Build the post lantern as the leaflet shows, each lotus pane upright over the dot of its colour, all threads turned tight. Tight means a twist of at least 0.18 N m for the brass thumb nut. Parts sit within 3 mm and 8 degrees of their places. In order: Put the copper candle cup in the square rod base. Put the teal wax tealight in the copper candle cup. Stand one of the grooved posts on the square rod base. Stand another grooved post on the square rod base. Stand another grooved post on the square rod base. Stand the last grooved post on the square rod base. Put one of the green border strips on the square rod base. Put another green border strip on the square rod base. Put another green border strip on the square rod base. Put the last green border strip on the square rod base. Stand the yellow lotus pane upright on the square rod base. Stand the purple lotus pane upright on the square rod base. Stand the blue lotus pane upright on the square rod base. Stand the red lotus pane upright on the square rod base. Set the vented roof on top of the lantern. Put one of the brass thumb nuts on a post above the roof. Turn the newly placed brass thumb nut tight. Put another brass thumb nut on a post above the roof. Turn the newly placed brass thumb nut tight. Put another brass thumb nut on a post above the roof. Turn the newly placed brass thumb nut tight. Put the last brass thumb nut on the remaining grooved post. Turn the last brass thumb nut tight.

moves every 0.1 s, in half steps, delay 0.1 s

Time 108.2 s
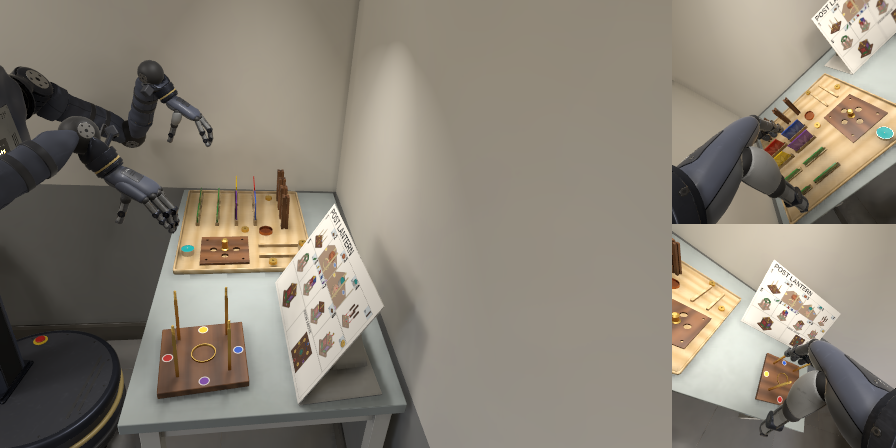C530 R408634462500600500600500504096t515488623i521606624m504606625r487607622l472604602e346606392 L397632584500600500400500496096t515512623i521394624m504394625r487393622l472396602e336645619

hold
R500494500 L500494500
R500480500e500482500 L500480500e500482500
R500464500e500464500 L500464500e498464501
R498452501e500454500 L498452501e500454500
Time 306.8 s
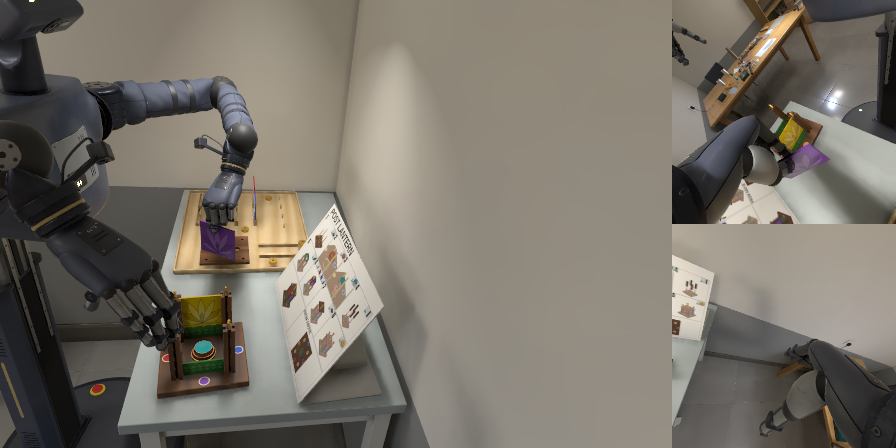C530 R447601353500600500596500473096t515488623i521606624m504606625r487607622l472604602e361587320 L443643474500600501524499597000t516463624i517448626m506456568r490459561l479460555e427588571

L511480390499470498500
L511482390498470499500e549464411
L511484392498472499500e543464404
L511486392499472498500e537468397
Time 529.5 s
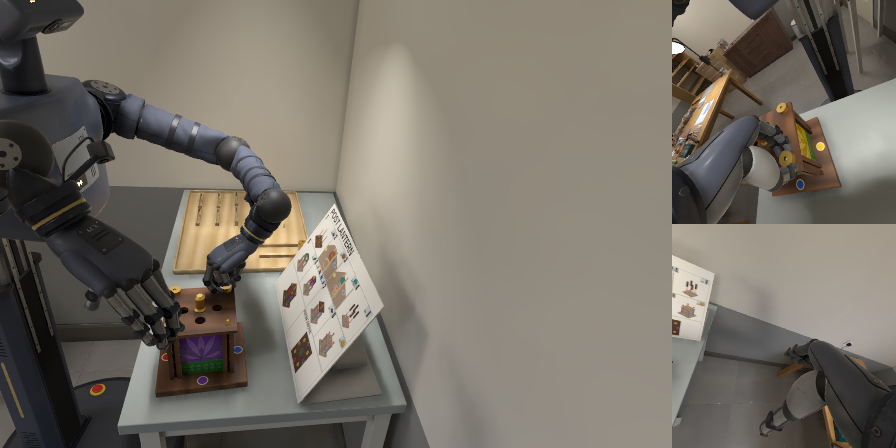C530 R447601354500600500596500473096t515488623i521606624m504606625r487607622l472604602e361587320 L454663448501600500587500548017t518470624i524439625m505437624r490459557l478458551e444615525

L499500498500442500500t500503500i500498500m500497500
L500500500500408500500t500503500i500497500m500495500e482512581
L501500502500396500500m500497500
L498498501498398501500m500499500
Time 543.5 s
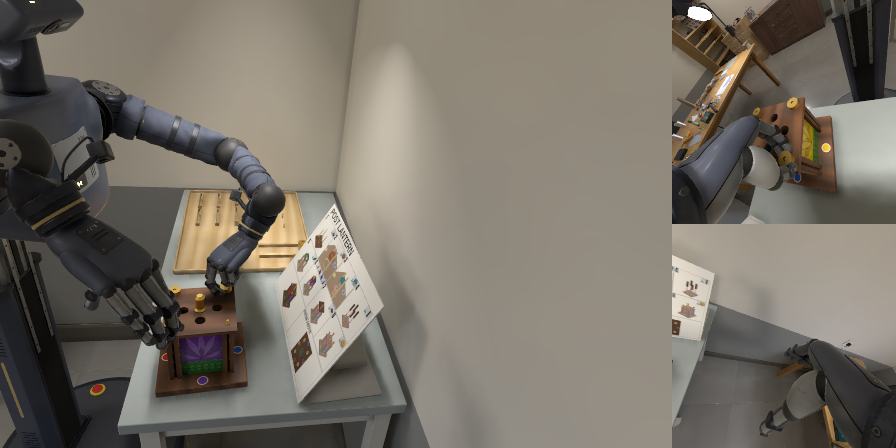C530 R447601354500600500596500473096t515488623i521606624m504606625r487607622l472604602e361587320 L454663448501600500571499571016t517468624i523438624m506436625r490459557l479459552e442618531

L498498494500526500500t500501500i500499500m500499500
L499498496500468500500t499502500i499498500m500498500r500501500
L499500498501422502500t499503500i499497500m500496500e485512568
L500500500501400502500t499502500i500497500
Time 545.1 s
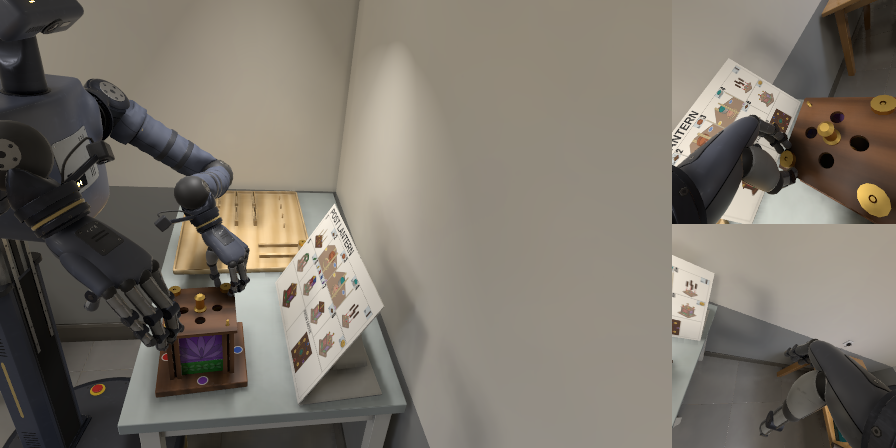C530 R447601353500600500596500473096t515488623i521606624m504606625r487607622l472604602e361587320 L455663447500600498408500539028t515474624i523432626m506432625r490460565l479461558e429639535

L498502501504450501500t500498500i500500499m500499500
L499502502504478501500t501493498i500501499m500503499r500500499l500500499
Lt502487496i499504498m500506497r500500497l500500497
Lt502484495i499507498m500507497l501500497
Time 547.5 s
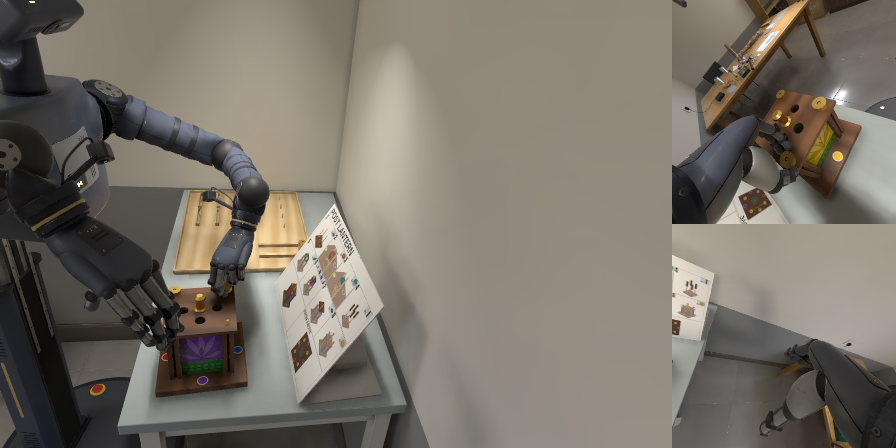C530 R447601353500600500596500473096t515488623i521606624m504606625r487607622l472604602e361587320 L454663447500600499528501596027t517474624i524433625m506431625r490459557l478459551e436624543

hold
Li500499500r500501504l501501503
Li500498500
Lt499501500
Lt499501501r500500505l500501505
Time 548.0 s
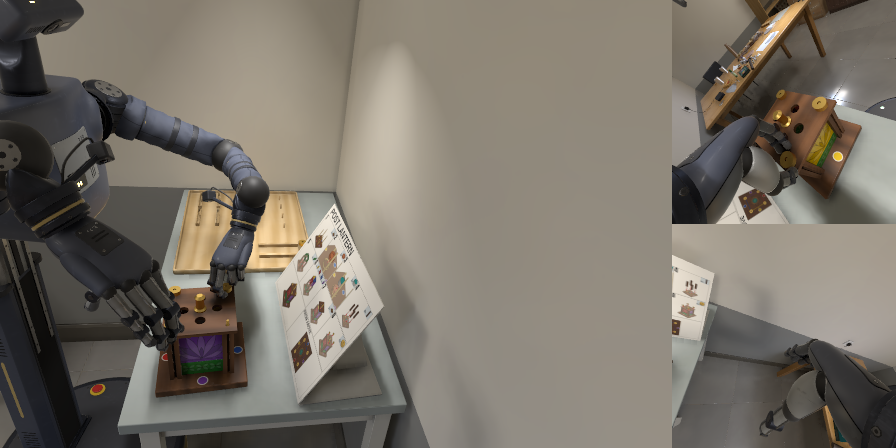C530 R447601353500600500596500473096t515488623i521606624m504606625r487607622l472604602e361587320 L454663447500600499528501596029t516475624i524432625m506431625r490460560l479460554e436624543

hold
Lr500500504
Lt500495500i500504500m500504500r500500502l500500502
hold
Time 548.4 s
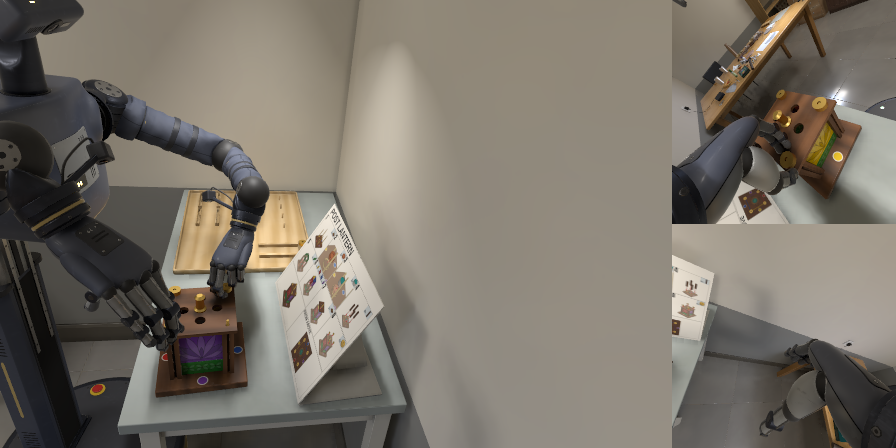C530 R447601353500600500596500473096t515488623i521606624m504606625r487607622l472604602e361587320 L454663447500600499528501596031t515476624i524431625m506431625r490460565l478461558e436624543

Lt500495500m500504500r500500501
Lt499500500i500504500m500504500
Lm500504501
Li500504500m500504500
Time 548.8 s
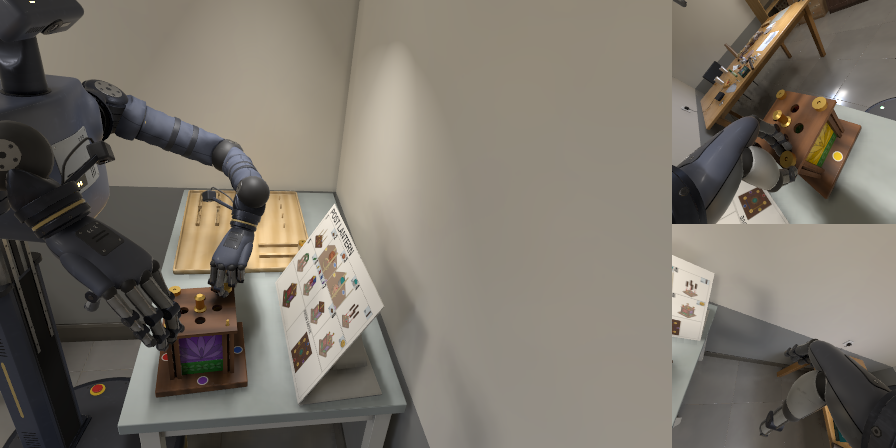C530 R447601353500600500596500473096t515488623i521606624m504606625r487607622l472604602e361587320 L454663447500600500528500596023t515473625i524435625m506435625r490460566l478461560e436624543

Li500504500m500505500
Lm500500499
Lt501489498i499503499m500504498r500500499l501499499
Lt502477493i498507497m500509495r500500497l501499498
Lt503473491i498510496m499512495l501500497
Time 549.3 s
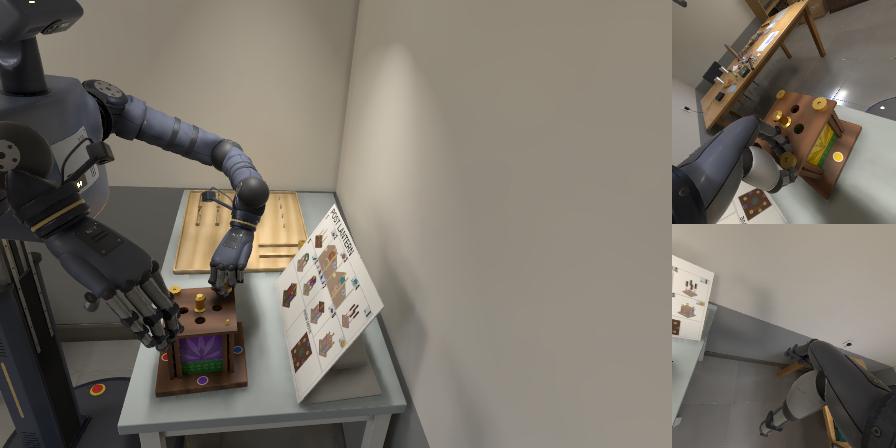C530 R447601353500600500596500473096t515488623i521606624m504606625r487607622l472604602e361587320 L454663447500600499528501596020t515473625i524439625m506438625r490460566l479461559e436624543

Lt502478493i498509497m499510496r500500497l501500497
L500498500500508500500i498511497m499511496r500500497
L500498500502528499500t503478492i498511496r500500497l500500498
L501500502502544499500m500511495r500500497l500500498
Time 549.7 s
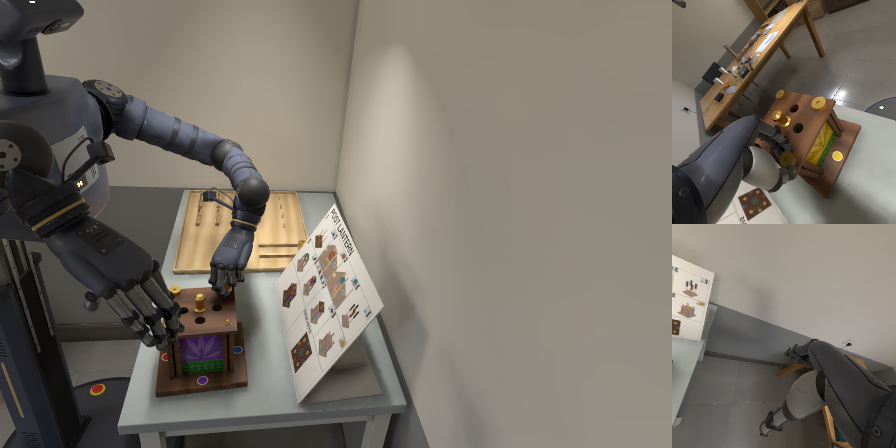C530 R447601353500600500596500473096t515488623i521606624m504606625r487607622l472604602e361587320 L454663447500600500530501595017t515471624i523438625m505439625r490460562l479461556e436624542

L501500502500552500500
L501500502500552500500t499480493r500499497l500499498
L498498501500552500500
L499498502502552499500t496478492i498513495m501511495l500499498
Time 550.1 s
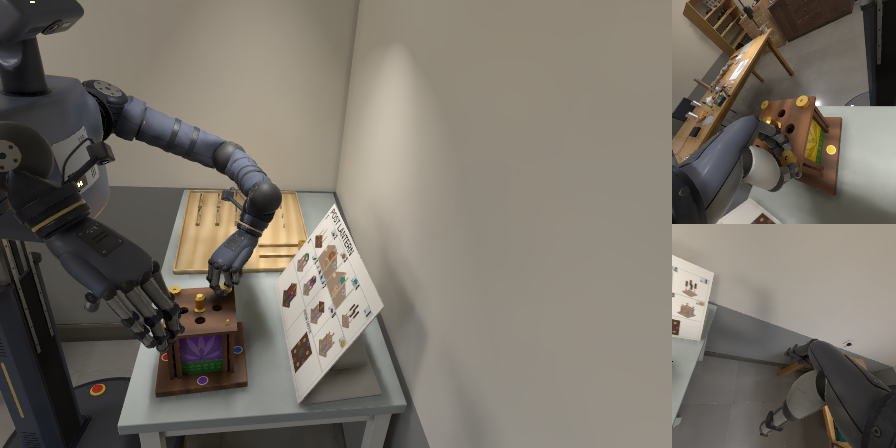C530 R447601353500600500596500473096t515488623i521606624m504606625r487607622l472604602e361587320 L455663447500600500561500579016t519469624i524438625m505440625r490460559l479460554e439623535

L499498502502552499500t497475491i498515495m501512495r499499498
L499498502501544502500t497472489i498516494m500514494l500499499
L499498502501524502500t496472489l500499499
Lm500513494r500498499
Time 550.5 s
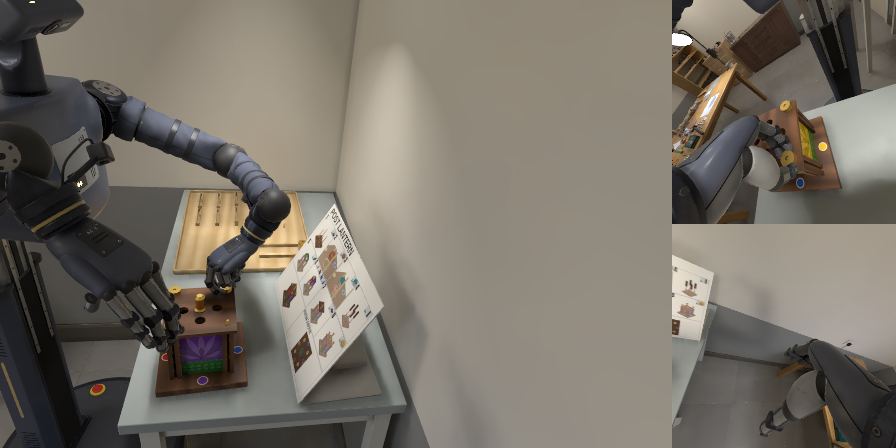C530 R447601353500600500596500473096t515488623i521606624m504606625r487607622l472604602e361587320 L455663447500600500584500554015t519470624i524438625m506440625r490459557l479459552e442621526

hold
hold
L499500502500500500500
Lt494472488i496514495
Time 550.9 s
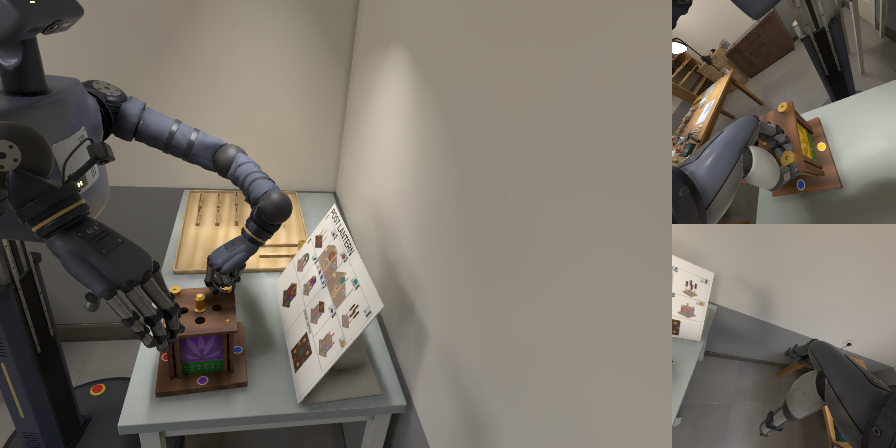C530 R447601353500600500596500473096t515488623i521606624m504606625r487607622l472604602e361587320 L455663447499600500587500549015t519469624i525439625m506441625r490457556l478458551e442620525

hold
hold
hold
L498500501
hold
Lt494472488
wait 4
Lt498475491i498513495m500512495
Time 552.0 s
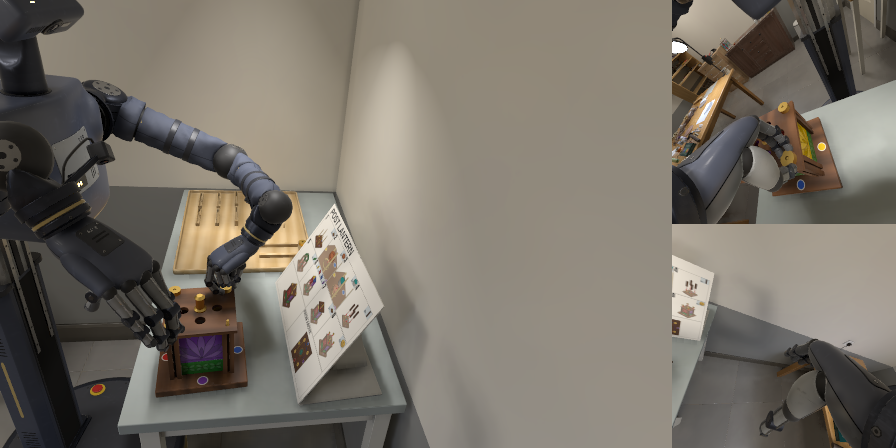C530 R447601353500600500596500473096t515488623i521606624m504606625r487607622l472604602e361587320 L455663447499600500587501549015t517470624i524439625m506440625r490457556l478458551e442621525

Lt497488497i499506498m500505498
Lt500501500i500499500m500499500
Lt500502500i499498500m500498500
Lt500502500i499497500m500497500
L501500502t499503500i500496500m500496500
Lt499505500i500493500m500492500r500501502l500501502
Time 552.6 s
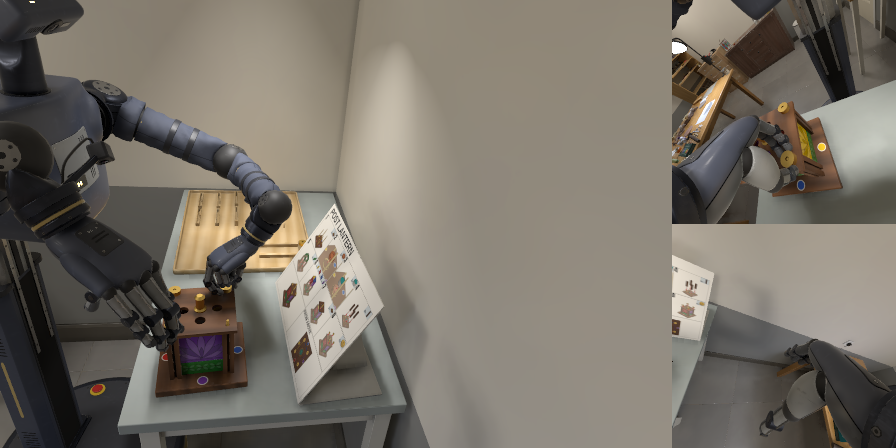C530 R447601353500600500596500473096t515488623i521606624m504606625r487607622l472604602e361587320 L454663447499600500587501549022t518473624i524436625m506437625r490457556l478458551e442621525

Lt498504500i500495500m501491500r500502506l500501503
Lt498502500m501495500r500501504l501503504
Lr500503504l501501505
L500500500500498500500m500501500r500502504
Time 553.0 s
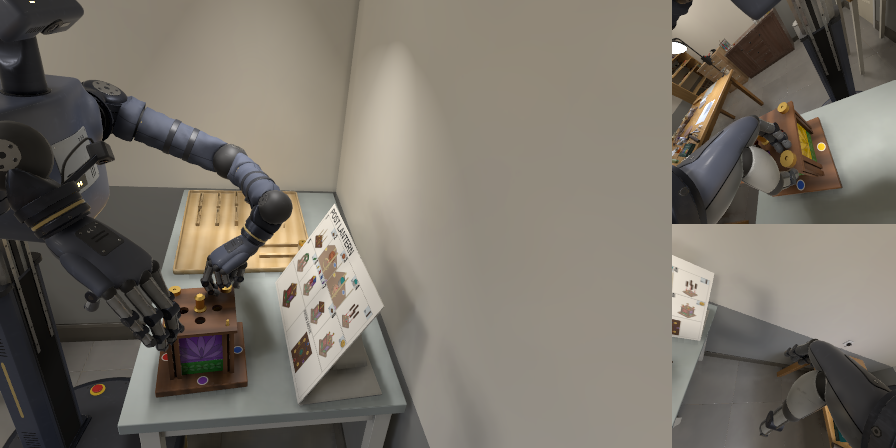C530 R447601353500600500596500473096t515488623i521606624m504606625r487607622l472604602e361587320 L455663447499600500587501549032t516477624i524430625m507429625r490459561l479461555e442621525

L498500501502470499500t500499500l500500503
L499500502501428498500
L499500504499404498500r500499502l500500502
L499498504498398499500
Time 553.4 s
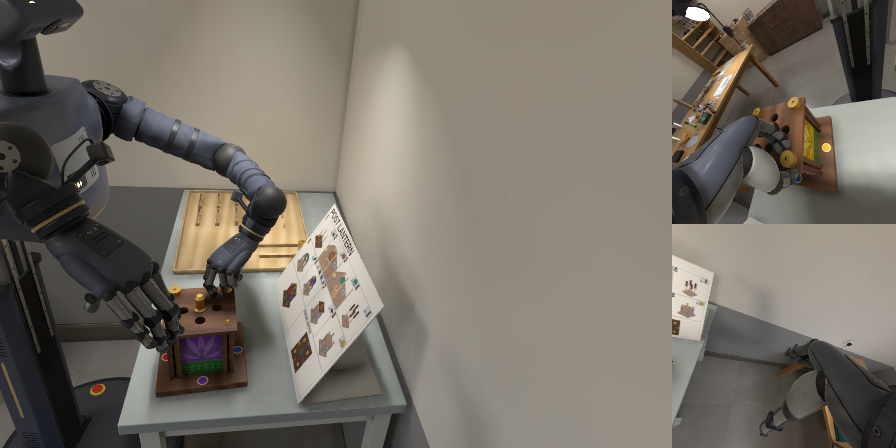C530 R447601353500600500596500473096t515488623i521606624m504606625r487607622l472604602e361587320 L455663447500600501565499576031t515476624i524430625m506430625r490461564l479461558e440622531

L499498502498426501500
L499498498498468501500
hold
hold
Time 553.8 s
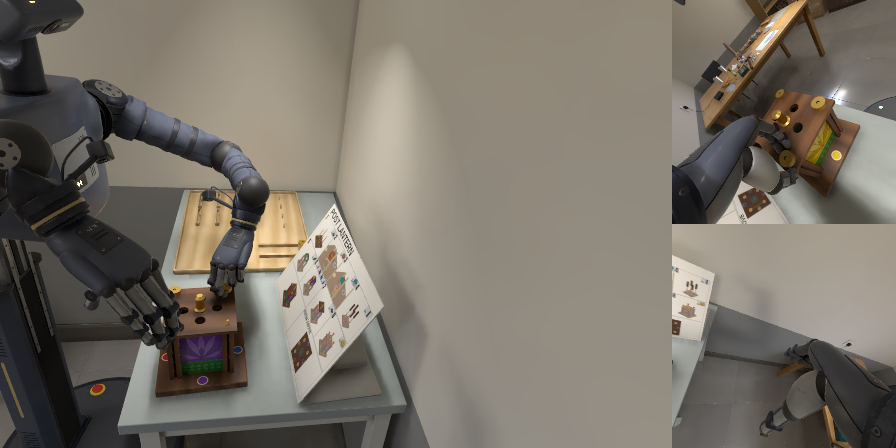C530 R447601353500600500596500473096t515488623i521606624m504606625r487607622l472604602e361587320 L454663448500600500527500596031t515476624i524430625m506430625r490460566l478461560e435625542

hold
hold
hold
Lt500498500i500501500m500502500
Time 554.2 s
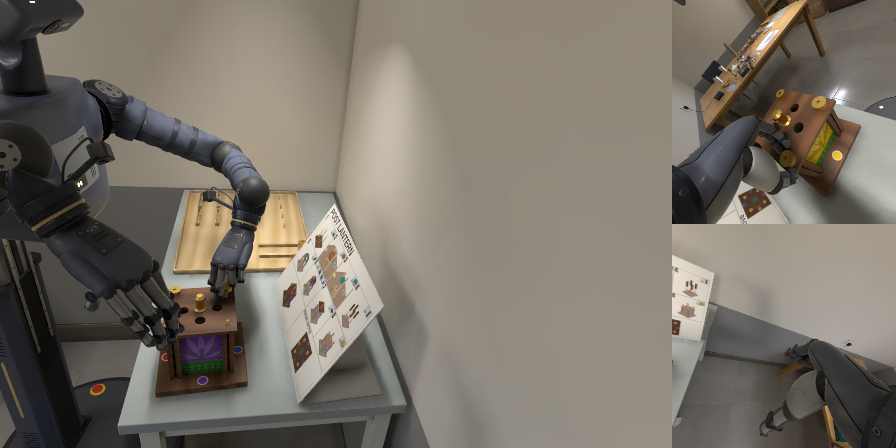C530 R447601353500600500596500473096t515488623i521606624m504606625r487607622l472604602e361587320 L454663448500600500528500596031t515476624i524430625m506430625r490460566l478461560e435625542

Lt500495500i500504500m500505500
Lm500505500
Lt499495500i500504500m500505500
Lt499496500i500504500m500505500
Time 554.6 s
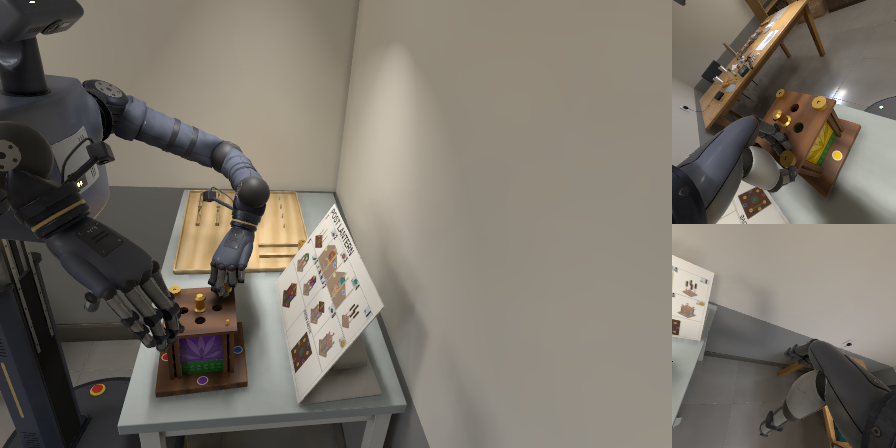C530 R447601353500600500596500473096t515488623i521606624m504606625r487607622l472604602e361587320 L455663448500600500528500596024t516472624i524433625m506434625r490460566l478461560e435625542

Lt500501500i500504500m500503500
Li500504500m500500499
Li500505500m500500499
Lt501489498i499503499m500506498l500500499
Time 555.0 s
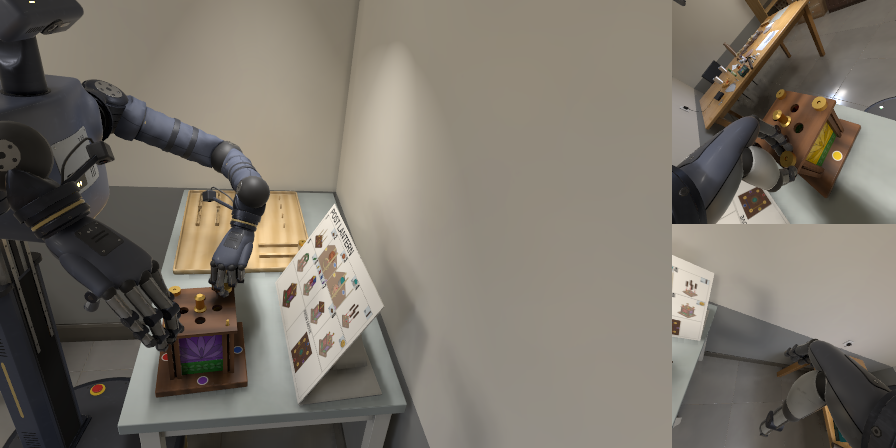C530 R447601353500600500596500473096t515488623i521606624m504606625r487607622l472604602e361587320 L454663447500600500528500596021t515473625i524438625m506436625r490460566l478461560e435625542

Lt502478494i498507497m499511496r500500497l500500497
Lt501480494i498507497l501500497
L501498502500504500500t501479493i498509497m499511496r500500497
L501498502500510500500t501479493i498510497r500500497l501499498e505492497
L500498500500514500500m500512495l501500498e507490496
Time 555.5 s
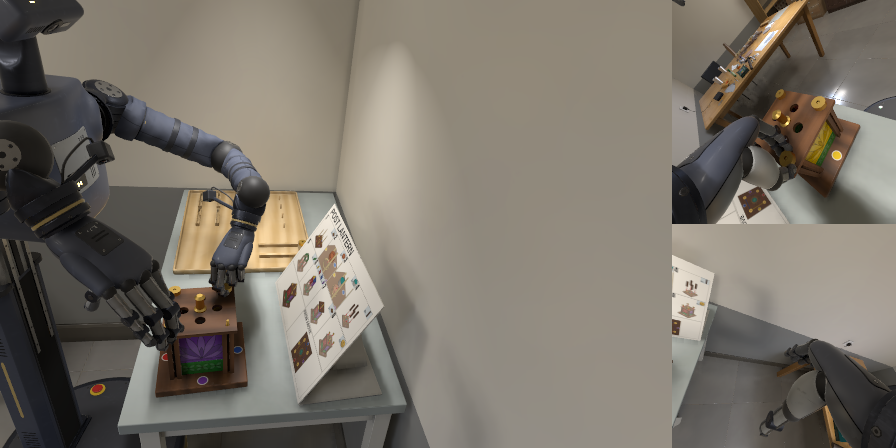C530 R447601353500600500596500473096t515488623i521606624m504606625r487607622l472604602e361587320 L454663448500600500529500596017t515469624i524438625m506437625r490460563l479461557e435625542

L500498500500514500500t501479492i499511496r500500497l500500498
L501498502500514500500i499510496r500500497l500500498
L501498502500514500500l500500498
L498498501500514500500t500478492i498511496m500513495r500499498l500499498
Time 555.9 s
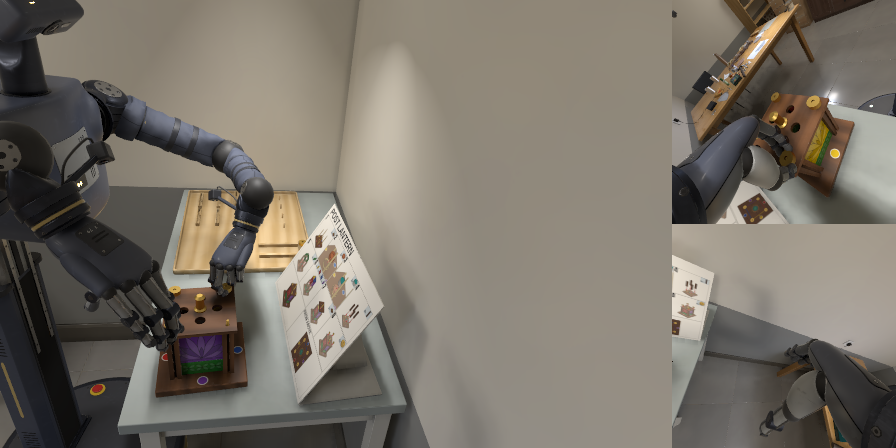C530 R447601353500600500596500473096t515488623i521606624m504606625r487607622l472604602e361588320 L454663448500600500539500592016t517469624i524438625m506437625r490460560l479460554e437624541

L498498501500514500500t499475491i498513496m500514494r500499498l500499498
L498498501500514500500t499472488i498514495m499515493
L498498501500514500500t499471488m499515493r499499499l500499499
L498498501500514500500l500499499
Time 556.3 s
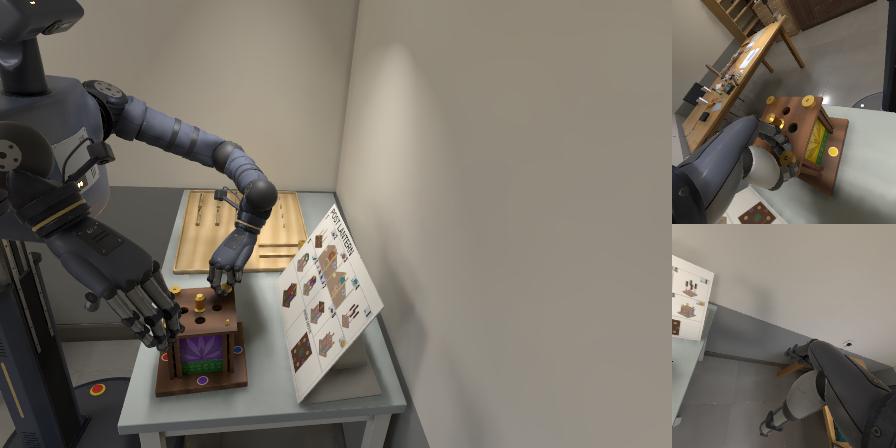C530 R447601353500600500596500473096t515488623i521606624m504606625r487607622l472604602e361588320 L455663448500600500548500588016t518469624i524438625m506438625r491459557l478459552e437624539

L498498501500514500500t498472488i497514495r499498499
L498498501500514500500
L498498501500514500500
L498498501500516500500t496472488
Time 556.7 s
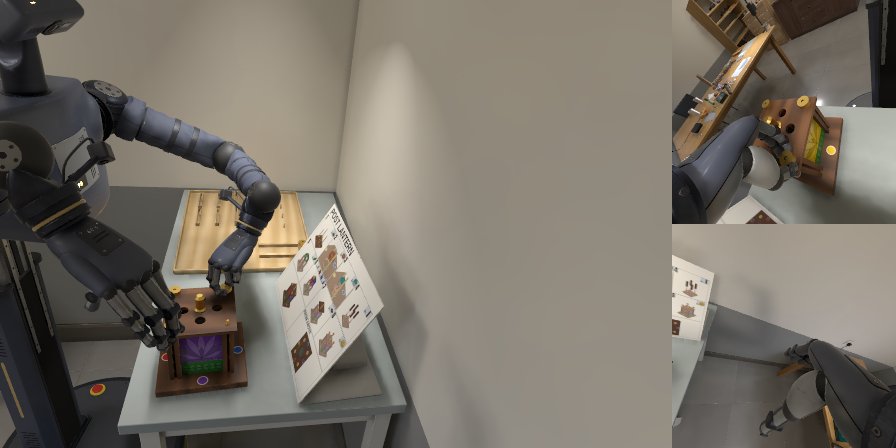C530 R447601353500600500596500473096t515488623i521606624m504606625r487607622l472604602e361588320 L455663448500600500556500583015t519468624i523438625m505439625r490458556l478458551e438624537

L498498501500516500500
L498498501500514500500t494472488
L498498501500514500500
L498498501502516499500
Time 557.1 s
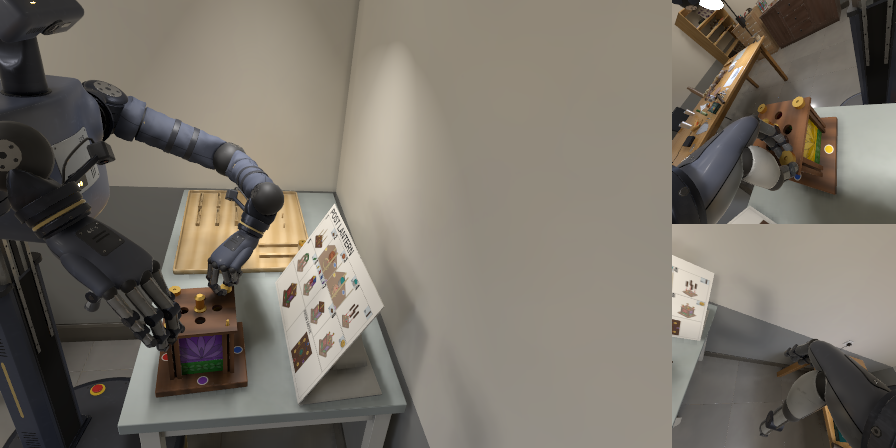C530 R447601353500600500596500473096t515488623i521606624m504606625r487607622l472604602e361588320 L454663448500600500565500576015t519468624i523438625m505439625r490457556l478458551e439623534

L498498501502516499500t493472488
L498498501500514500500
L498498501500514500500
L498498501500516500500t492472488
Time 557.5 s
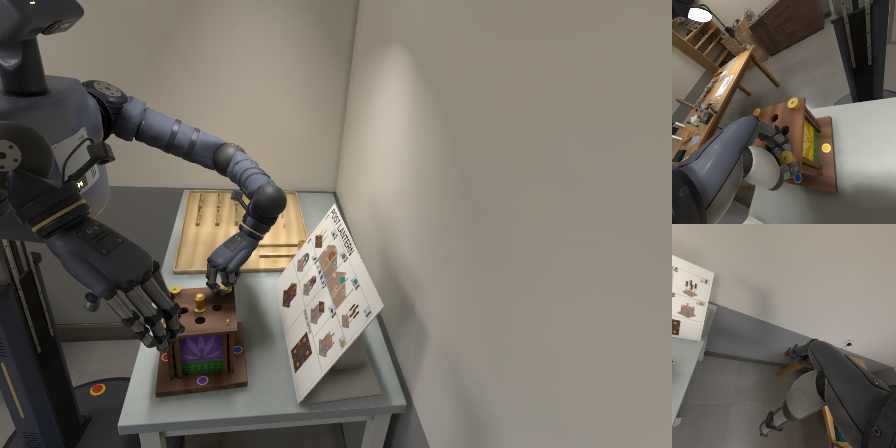C530 R447601353500600500596500473096t515488623i521606624m504606625r487607622l472604602e361588320 L454663448500600500572500569015t519468624i523438625m505439625r490457556l478458551e440622532

L498498501500516500500
L498498501500510500500t491472488
L498498501500506500500
Lt490472488
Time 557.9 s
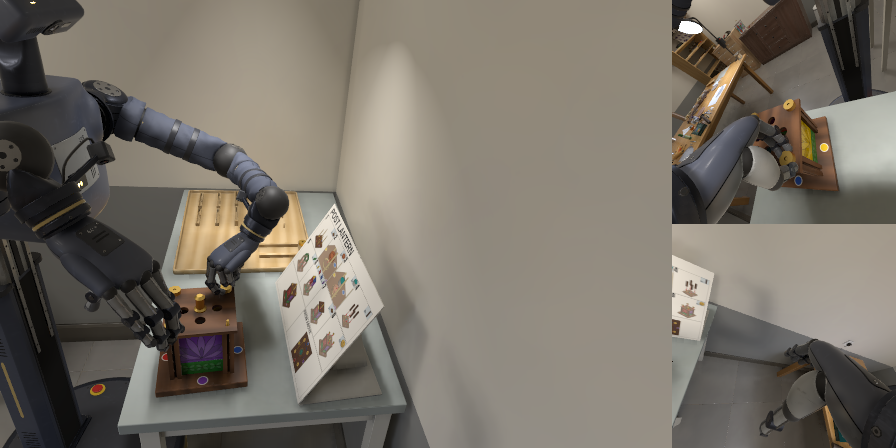C530 R447601353500600500596500473096t515488623i521606624m504606625r487607622l472604602e361588320 L454663448500600500578500563015t519468624i523438625m505439625r490457556l478458551e441622529

hold
hold
Lt490472487i499513495
Lt496482494i499509497m501510496
Lt498496499i499502500m500503499
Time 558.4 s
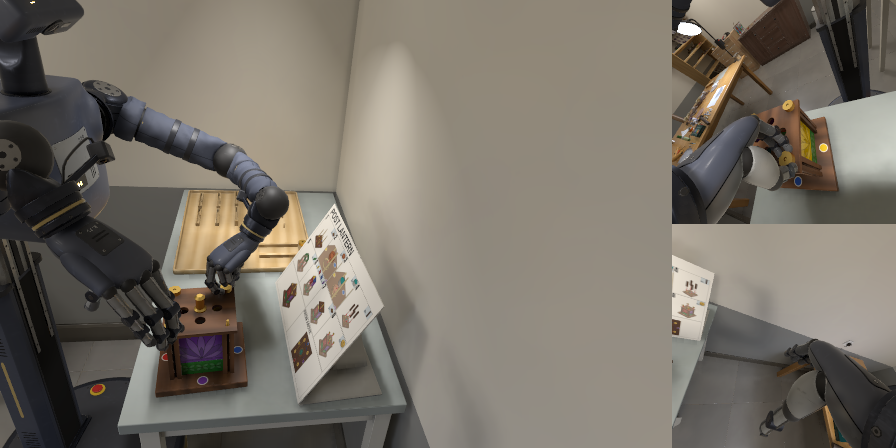C530 R447601353500600500596500473096t515488623i521606624m504606625r487607622l472604602e361588320 L454663448500600500579500562015t518469624i523439625m505438625r490457556l478458551e441622529

Lt501501500i499497501m500499500
Lt500502500i499496500m500498500
Lt499503500i500496500m500497500
Lt499505500i500494500m500495500r500500501l500500501
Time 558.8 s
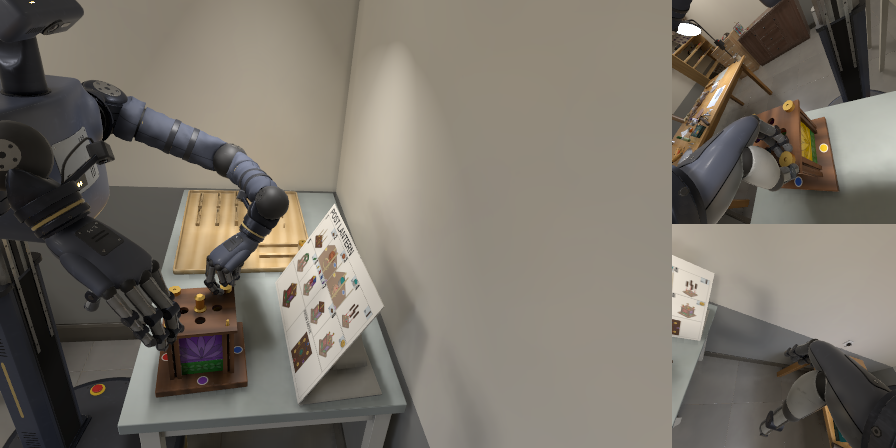C530 R447601353500600500596500473096t515488623i521606624m504606625r487607622l472604602e361588320 L454663448500600500579500561019t519471625i523437625m505437625r490457556l478458551e441622529

Lt497506500m501495500r500500503l501502503
Lt497504500m501496500r500501503l500501503
Lt498501500m501498500r500502506l501502505
Lr500501504l500501503
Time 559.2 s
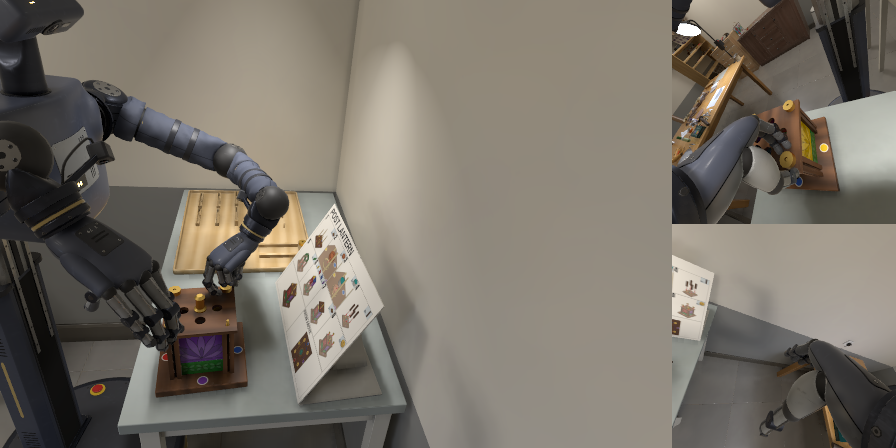C530 R447601353500600500596500473096t515488623i521606624m504606625r487607622l472604602e361588320 L454663448500600500579500561031t516477625i523431625m505431625r490458559l478459553e441622529

L500500500500490500500t499499500r500500504
L500500500500462500500r500500502l500500502
L499502502500438500500r500500502e483508556
L499502504500428500500r500500502
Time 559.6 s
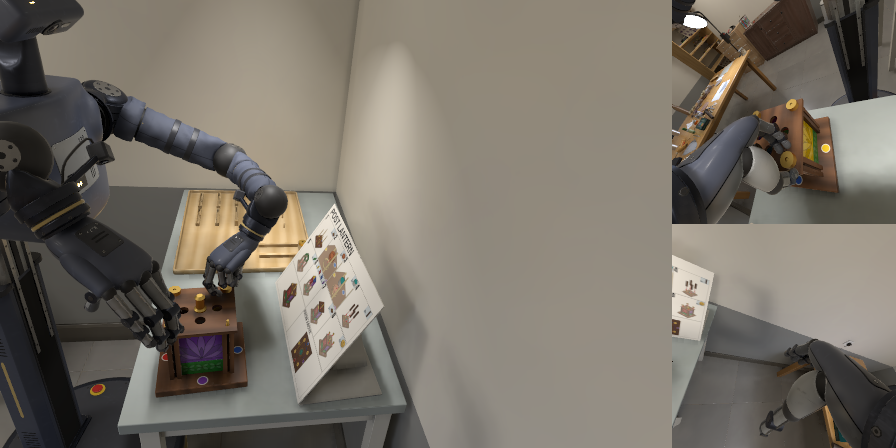C530 R447601353500600500596500473096t515488623i521606624m504606625r487607622l472604602e361588320 L454663447500600500571500571031t515476625i523431625m506430625r490459563l478461557e440623532

L499500502500426500500r500500502l501500502
L500498500500426500500
L500498500498436501500r500501501
L500500500498462499500
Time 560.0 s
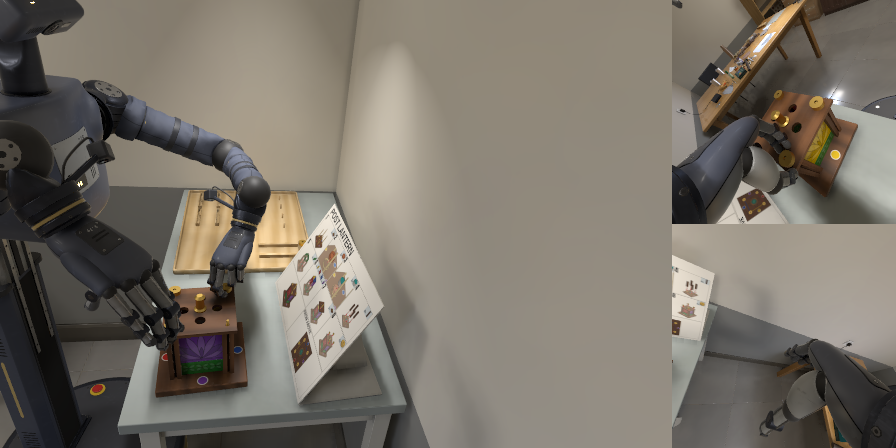C530 R447601353500600500596500473096t515488623i521606624m504606625r487607622l472604602e361588320 L454663448500600501524499597031t515476625i523431625m506430625r490459566l479461559e435624543

L498500501
hold
L500500500
hold
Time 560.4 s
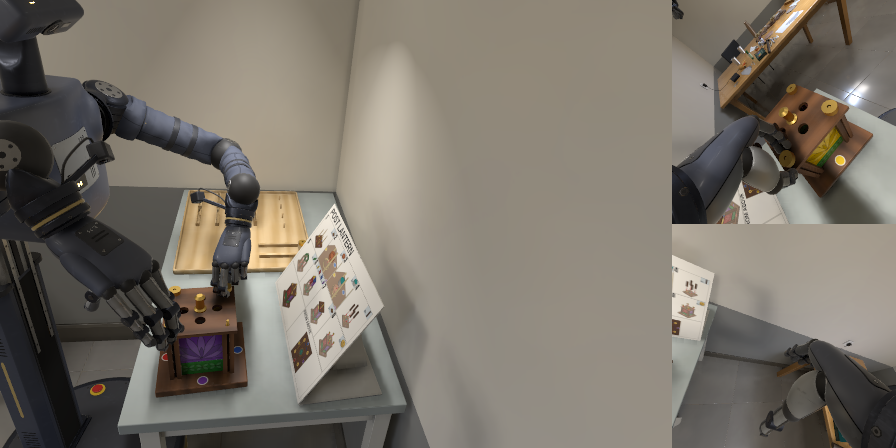C530 R447601353500600500596500473096t515488623i521606624m504606625r487607622l472604602e361588320 L454663448500600500507500600031t515476625i523431625m506430625r490460566l479461560e434625546

hold
L501500498
L503500497t500495500i500504500m501504500
Lt500494500i500505500m501505500
Lt500494500m500505500
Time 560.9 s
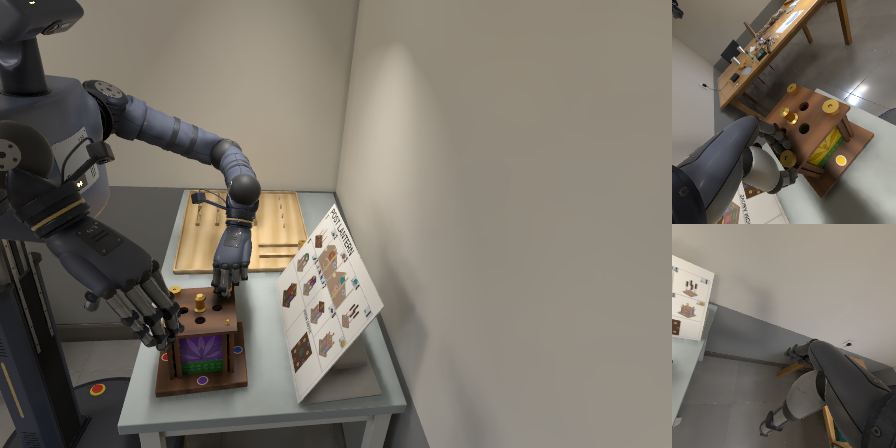C530 R447601353500600500596500473096t515488623i521606624m504606625r487607622l472604602e361588320 L455663448500600500507500600027t515474625i523433625m506432625r490460566l479461560e434625546

Lt500495500i500505500m500505500
Lt500500499i500505500m500505500
Li500501500m500505500
Lt501491498i500503499m500503499
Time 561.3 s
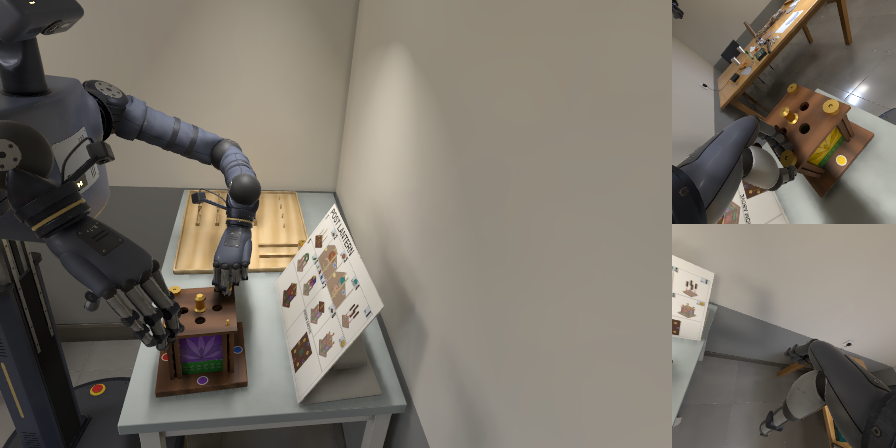C530 R447601353500600500596500473096t515488623i521606624m504606625r487607622l472604602e361588320 L455663447500600500507500600020t515472625i524437626m507437626r490460566l479461560e434625546

Lt502478494i499508497m499507496r500500497l500500498
Lt504468488i498513495m499512493
Lt504468487i498515495m499513493r500500497l501500497
Li497516494m499514493r500500497
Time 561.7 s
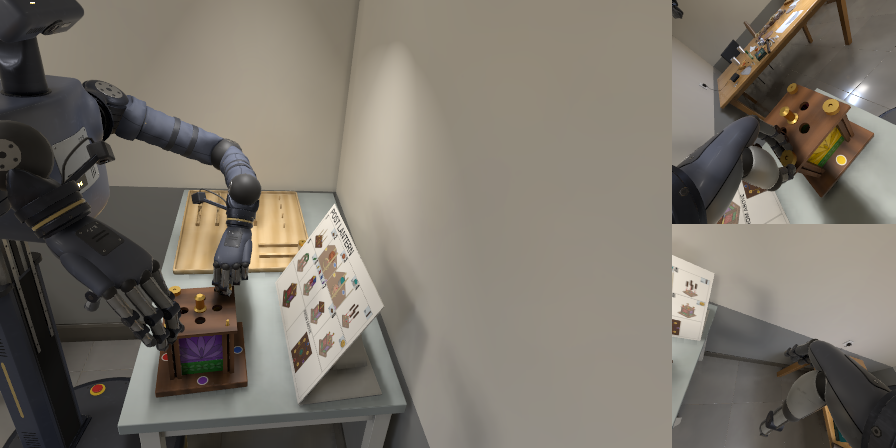C530 R447601353500600500596500473096t515488623i521606624m504606625r487607622l472604602e361588320 L455663448500600500507500600016t514469624i524437625m506438625r490460564l478461558e434625546

L499498498502506501500r500500497l501499498
L499498498502512501500m500513494r500500497l500500498
L499498498500514500500r500500497l500500498
L500498500500514500500
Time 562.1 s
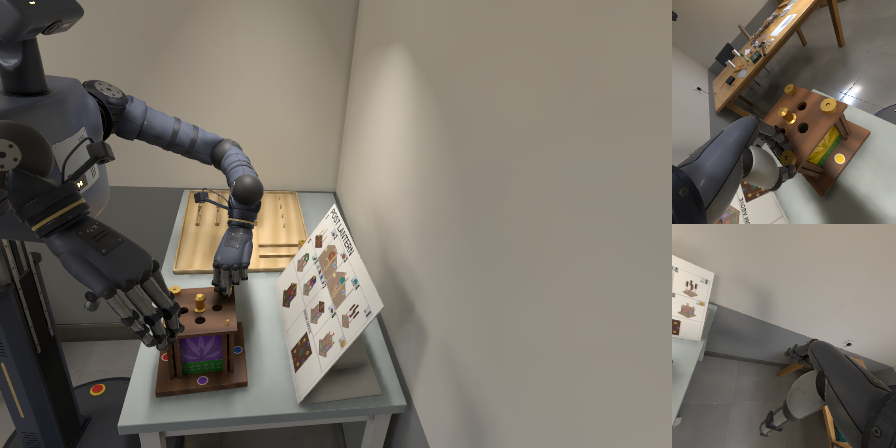C530 R447601353500600500596500473096t515488623i521606624m504606625r487607622l472604602e361588320 L455663448499600501513499599016t515469624i523437625m506439625r490460561l479460555e435625545

L498498501500514500500r500499497l500499498
L498498501500514500500
L498498501500514500500
L498498499500514500500r500499499l500499498
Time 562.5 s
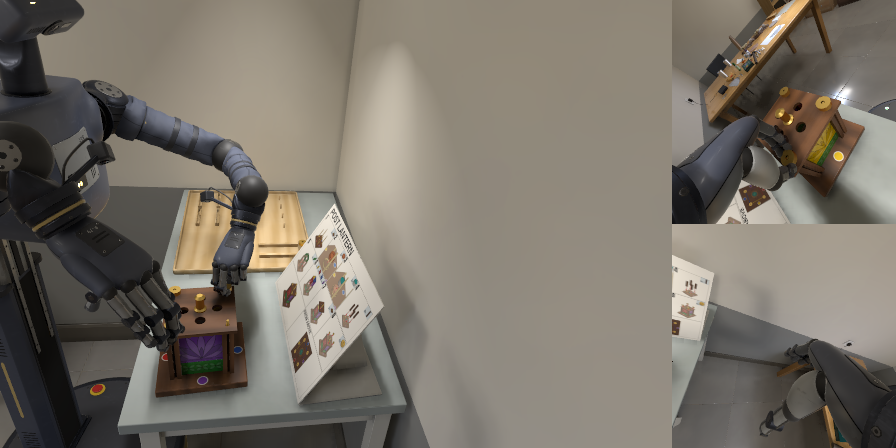C530 R447601353500600500596500473096t515488623i521606624m504606625r487607622l472604602e361588320 L455663448500600501523499597016t517469624i523437625m506439625r490459558l478459553e435624543

L496498499500514500500
L496498501500514500500
L496498501500514500500t499469487m499511495r500499499
L496498501500516500500
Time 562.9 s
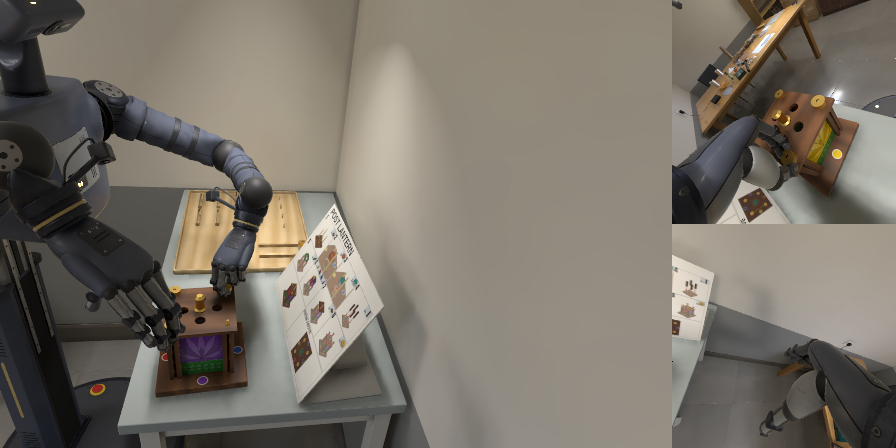C530 R447601353500600500596500473096t515488623i521606624m504606625r487607622l472604602e361588320 L455663447500600501533500595016t518469624i523436625m506440624r490459557l478458551e436624542

L496498501500516500500
L496498501500514500500
L496498501500514500500t497470487m500510495r499499499
L496498501501516502500
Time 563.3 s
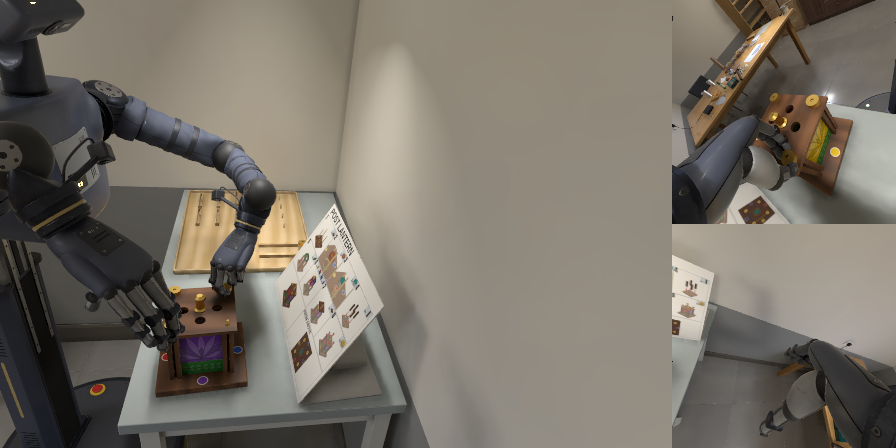C530 R447601353500600500596500473096t515488623i521606624m504606625r487607622l472604602e361588320 L455663447500600500542500591015t519469624i523436625m505441624r490458556l478458551e437624540

L496498501501516502500
L496498501500516500500t496471488i498518494
L496498499500514500500
L496498499500514500500
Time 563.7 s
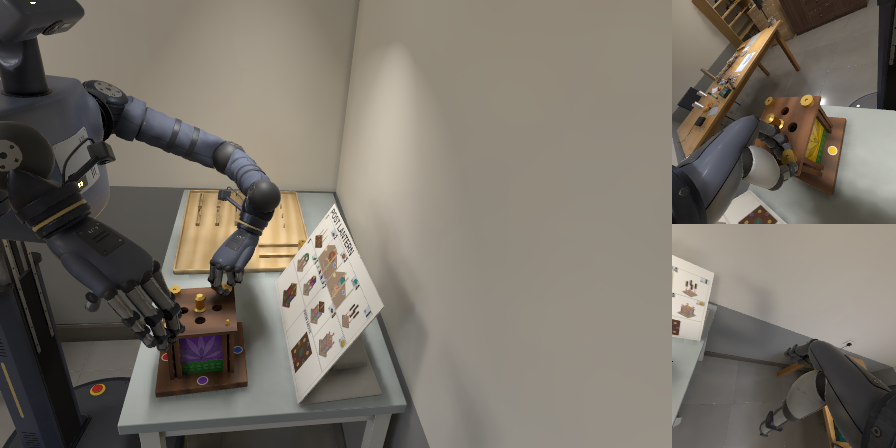C530 R447601353500600500596500473096t515488623i521606624m504606625r487607622l472604602e361588320 L455663447499600500552500586015t519468624i523436625m505441624r490457556l478458551e438624537

L496498499500516500500t494471488
L496498499500516500500
L496498499500516500500
L494498502500514500500
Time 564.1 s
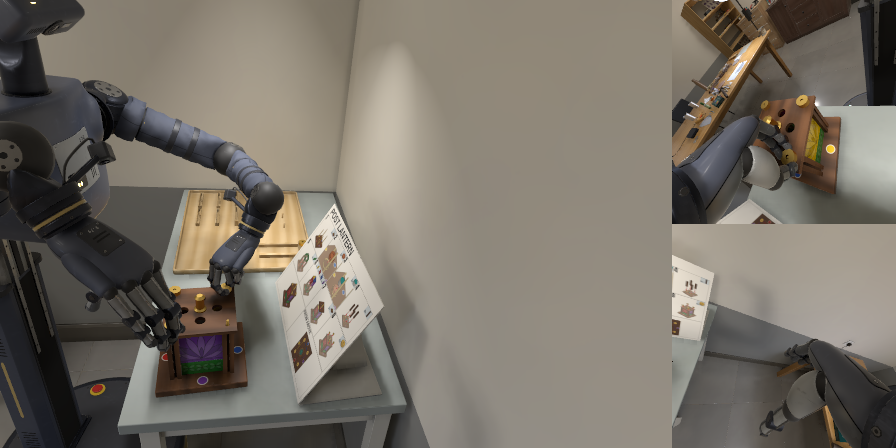C530 R447601353500600500596500473096t515488623i521606624m504606625r487607622l472604602e361588320 L455663447499600500559500581015t519468624i523436626m505441624r489457556l478458551e439623535

L494498502500510500500t492471488i498518493m501509496
hold
hold
L498498501500500500500
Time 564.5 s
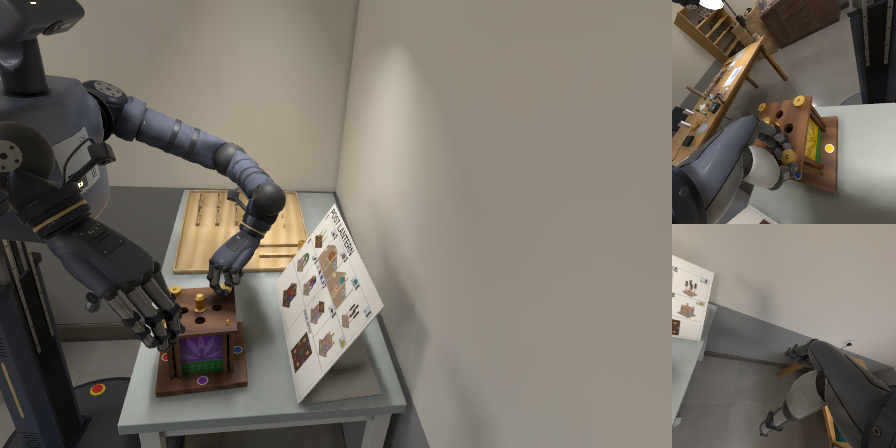C530 R447601353500600500596500473096t515488623i521606624m504606625r487607622l472604602e361588320 L455663447499600500564500577015t518468624i524436625m505441624r489457556l478458551e439623534

hold
Lt492471487
hold
L498500501500500500500
hold
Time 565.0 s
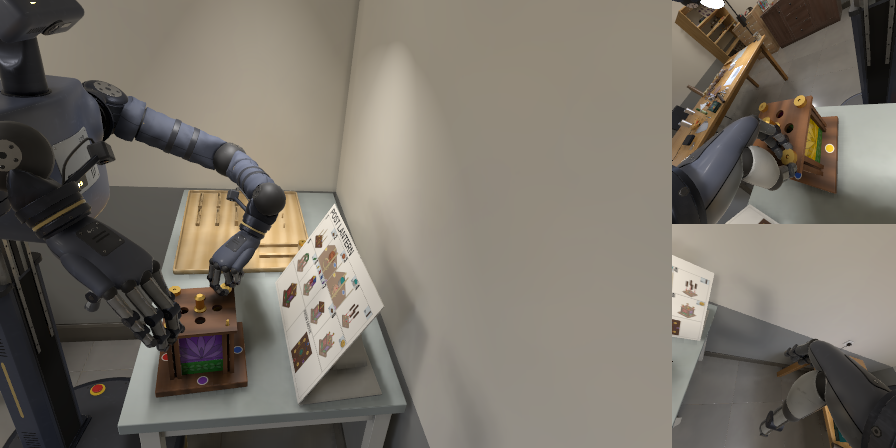C530 R447601353500600500596500473096t515488623i521606624m504606625r487607622l472604602e361588320 L455663447499600500563500578015t517468624i524436625m505441624r489457556l478458551e439623534

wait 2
Lt494472488i497517494m500508496
Lt495486496i499508498m500504499
Lt500501500i500499500m500499500
Lt500502500i500498500m500498500
Lt500503500i500497500m500497500
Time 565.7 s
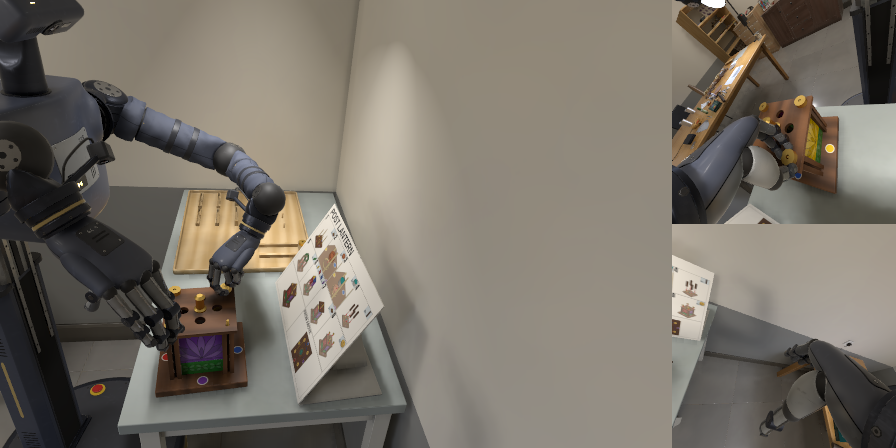C530 R447601353500600500596500473096t515488623i521606624m504606625r487607622l472604602e361588320 L455663447499600500563500578018t517470625i525435626m505440625r489457556l478458551e439623534

Lt499503500i500497500m500496500
Lt499506500i500495500m501492500r500502502l500501502
Lt498505500i499497500m501491500r500501504l500501503
Lt498503500i499499500m501494501r501503505l501503504
